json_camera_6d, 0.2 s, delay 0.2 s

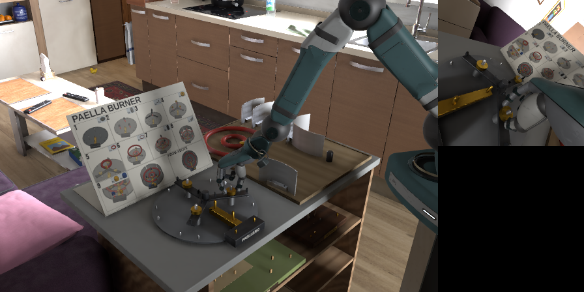R 34 123 1251, -1 89 46, -94 -17 30, 7, tips 3 31 124, 27 62 126, 7 44 69. Base. Camera 751, 1 -89 -46
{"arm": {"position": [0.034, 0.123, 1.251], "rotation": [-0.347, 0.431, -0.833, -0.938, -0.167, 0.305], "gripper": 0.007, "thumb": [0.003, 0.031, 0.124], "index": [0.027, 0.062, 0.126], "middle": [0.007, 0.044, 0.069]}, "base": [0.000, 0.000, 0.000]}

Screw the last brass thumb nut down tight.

{"arm": {"position": [0.035, 0.123, 1.251], "rotation": [-0.348, 0.431, -0.833, -0.938, -0.166, 0.305], "gripper": 0.000, "thumb": [0.018, 0.042, 0.120], "index": [0.018, 0.051, 0.121], "middle": [0.007, 0.044, 0.069]}, "base": [0.000, 0.000, 0.000]}
